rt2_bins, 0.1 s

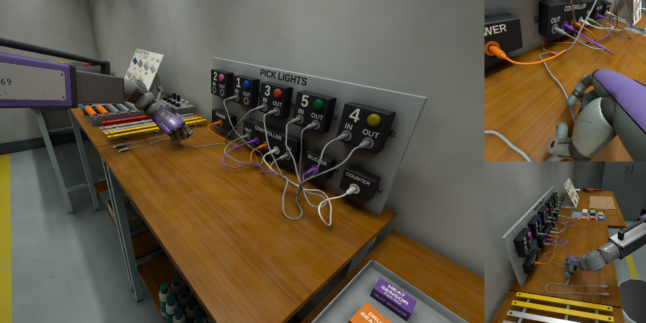R 689 273 26, 44 13 -89, 26 -97 -1, 10, tips 17 27 105, 19 69 105, 6 35 83, -9 30 76, -18 31 67. Base. Camera 257 -513 390, 61 64 -46, 74 -67 6

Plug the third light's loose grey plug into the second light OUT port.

0 127 128 130 130 130 149 229 128 128 128 128 127 128 128 128 128 128 128 129 128 128 129 128 128 128
